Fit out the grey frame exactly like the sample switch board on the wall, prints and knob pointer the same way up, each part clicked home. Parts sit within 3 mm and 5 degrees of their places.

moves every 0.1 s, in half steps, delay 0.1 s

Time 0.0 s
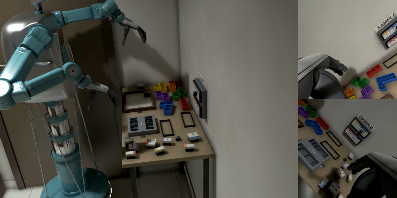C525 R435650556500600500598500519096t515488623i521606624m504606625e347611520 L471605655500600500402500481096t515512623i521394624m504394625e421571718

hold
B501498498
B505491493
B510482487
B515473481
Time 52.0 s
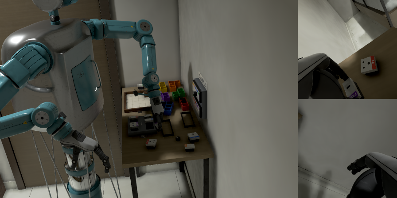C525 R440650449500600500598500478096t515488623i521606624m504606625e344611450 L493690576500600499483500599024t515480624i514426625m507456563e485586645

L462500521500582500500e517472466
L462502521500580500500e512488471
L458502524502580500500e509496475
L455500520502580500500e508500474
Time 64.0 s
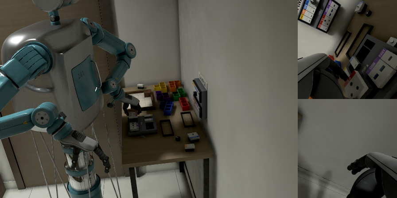C525 R440650449500600500598500478096t515488623i521606624m504606625e344611450 L463692610498596529400500492025t514481624i514427625m507455563e458620661

L498520500
L500520500
L500516498
L500514498
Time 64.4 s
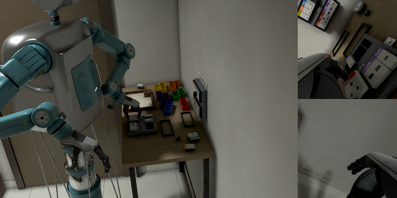C525 R440650449500600500598500478096t515488623i521606624m504606625e344611450 L463696610498597526400500492025t514481624i514427625m507455563e457621661

L500518500
L500518500
L500512500
hold
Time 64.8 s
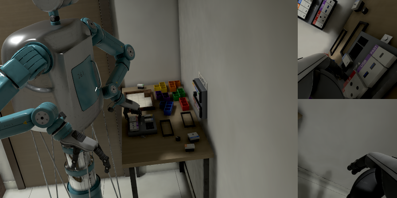C525 R440650449500600500598500478096t515488623i521606624m504606625e344611450 L463699610498597526400500492025t514481624i514427625m507455563e456622660

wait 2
Lt501490498i502510498
Lt500499500i500501500
Lt500501500i500499500
Lt500501500i500499500
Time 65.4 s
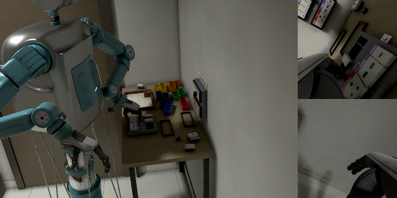C525 R440650449500600500598500478096t515488623i521606624m504606625e344611450 L463699610498597526400500492027t514482624i515426625m507455563e456622660

Lt500502500i500498500
Lt500502500i500498500
Lt500503500i500498500
Lt500501500m500501503
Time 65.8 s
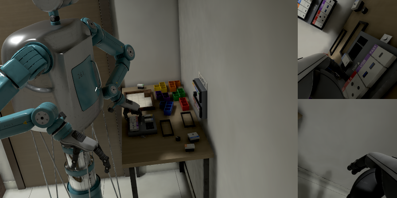C525 R440650449500600500598500478096t515488623i521606624m504606625e344611450 L463699610498597526400500492030t514484624i515423625m507455563e456622660

L498488498496500501500t501500500i500499500m500501507
L494470499488500503500m500502507e502476520
L487468497482498502500m500500506
L476484495476498503500m499500505
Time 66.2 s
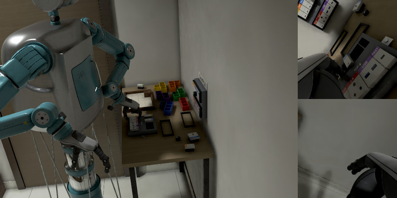C525 R440650449500600500598500478096t515488623i521606624m504606625e344611450 L462695609497598520400499492030t514485624i515422625m507457570e456619663

L470498494475500506500
L470502494475500506500
L478504495478500503500m500500501
L489512496
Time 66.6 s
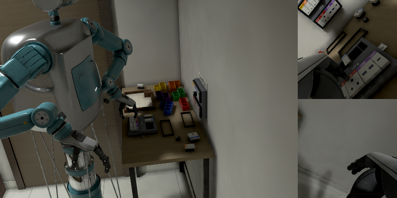C525 R440650449500600500598500478096t515488623i521606624m504606625e344611450 L456694607494600502401494492030t515485624i515422625m506457574e452615669

L494520499
L496526499
L494528499i501498501
L492526502
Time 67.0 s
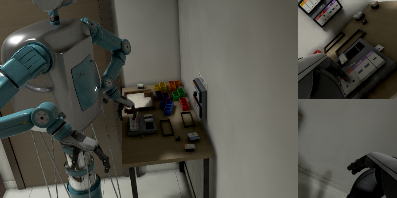C525 R440650448500600500598500478096t515488623i521606624m504606625e344611450 L455696607496600499400496491030t515485624i514424624m506457574e451617669

hold
Li502497502
Li503496502
L496508499t500502500i503493502
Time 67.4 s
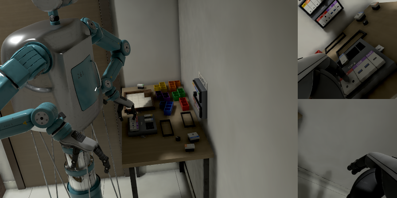C525 R440650448500600500598500478096t515488623i521606624m504606625e344611450 L455696607498600499400498491030t515485624i514424625m506457574e450617669

L500482498e510484506
L522462481495502507500i503494501e519478502
L551458460493502504500t501501500i500500499e531482491
L571472443492502500500i499502499e539494475
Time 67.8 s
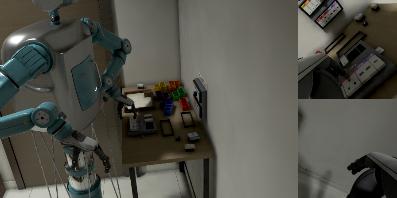C525 R440650449500600500598500478096t515488623i521606624m504606625e344611450 L458691604494600497401494492035t514487624i517416626m506457574e454614668

L582486435491502498500i498503499
L585496432491502498500
L585500432491504498500
L585500432491504498500e539502456
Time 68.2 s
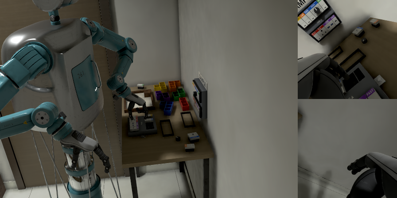C525 R440650449500600500598500478096t515488623i521606624m504606625e344611450 L476689590495599491400495494034t515487624i515419625m506457574e463615660

L584500434489502496500e539500454
L584500434489502496500e535500453
L583500432489502496500e532502452
L583500432489502498500e530502448
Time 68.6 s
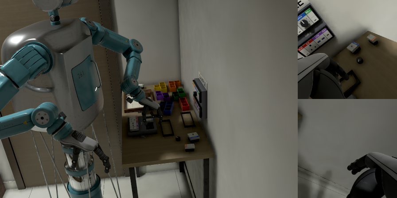C525 R440650449500600500598500478096t515488623i521606624m504606625e344611450 L494689575497599484400496496034t515487624i515419625m506457574e471616649

L586500434489502498500e527502447
L586500434489504496500e526502443
L583502432491504496500e525502439
L583502432491502498500e524500431
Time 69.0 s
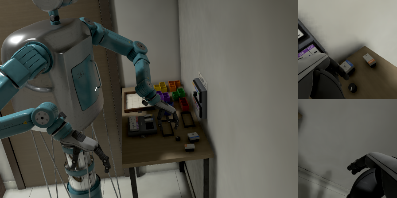C525 R440650449500600500598500478096t515488623i521606624m504606625e344611450 L513689560498597476400498499034t515487624i515419625m506457574e477616637

L583504432491502498500e518500426
L570510446493502497500e512502434
L544520466495500497500
L521520485
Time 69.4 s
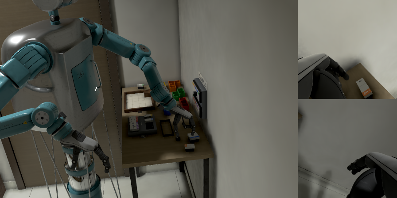C525 R440650448500600500598500478096t515488623i521606624m504606625e344611450 L529690547499596471400499500034t515487624i515419625m506457574e479616623

L507512494
hold
L498500500
hold
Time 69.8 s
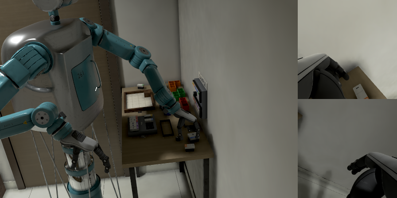C525 R440650449500600500598500478096t515488623i521606624m504606625e344611450 L531692545499596470400499500034t515487624i515419625m506457574e479617621

hold
L500522490
L498542482
L497542484
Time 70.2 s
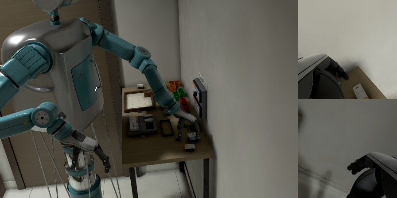C525 R440650449500600500598500478096t515488623i521606624m504606625e344611450 L530696544499596470400499500034t515487624i515419625m506457574e478620618

L499530494
L500520500
L500514502
hold
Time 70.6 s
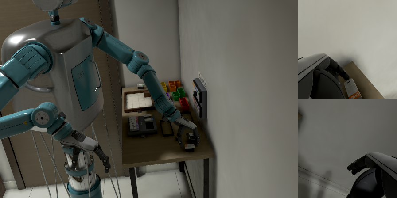C525 R440650449500600500598500478096t515488623i521606624m504606625e344611450 L530702543500596470400500500034t515487624i515419625m506457574e476622615

hold
L500500500
hold
Lt500497500i500503500
Lt500495500i500505500
Li500505500
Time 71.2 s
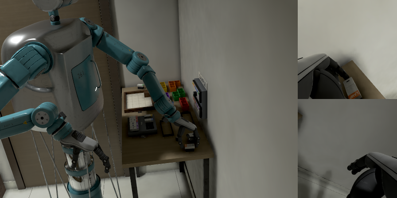C525 R440650449500600500598500478096t515488623i521606624m504606625e344611450 L530702543500596470400500500030t515485624i515422625m506457574e476622614

Lt500496500i500505500
Lt500497500i500505500
Lt499500500i500501500
Lt500493499i501507499m500500499
Lt501485497i502514497m500500497
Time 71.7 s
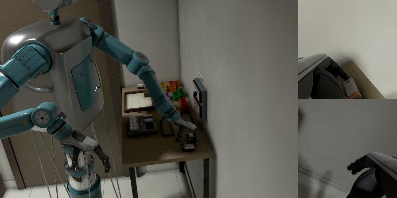C525 R440650449500600500598500478096t515488623i521606624m504606625e344611450 L530702543500596470400500500026t515482624i515425625m506457574e476622614

L500494500t502480496i502519496
L500464500m500500497e515480519
L497436507500502500500t502480496i502520496m500500497e523466540
L481442533500508500500m500500497
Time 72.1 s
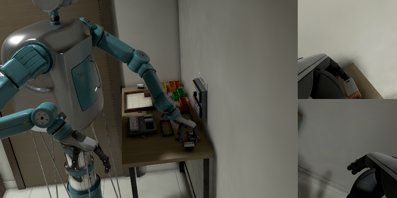C525 R440650449500600500598500478096t515488623i521606624m504606625e344611450 L530695543500596470400500501024t515481624i515427625m506457570e478619619

L462464558500516502500m500500497
L451484576500530502500
L446496582498542500500i502519495m500500497
L445500584498554500500e489452599
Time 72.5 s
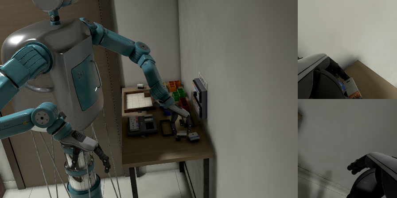C525 R440650449500600500598500478096t515488623i521606624m504606625e344611450 L520690558494595471402500521024t515481624i516427625m506457567e477613640

L446502580500566502500m500500497
L455502567500568502500
L463502553498564502500
L471500545498560500500m500499499
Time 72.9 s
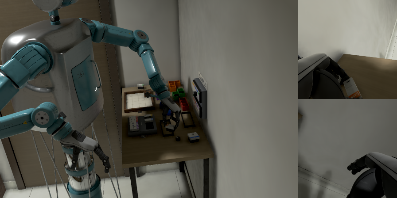C525 R440650449500600500598500478096t515488623i521606624m504606625e344611450 L509690573480595477423499563024t516481624i515427625m506457564e479599651

L480500539500554500500
L483498536500550500500
L485498534500552500500e522462462
L479498535500562500500e508488482
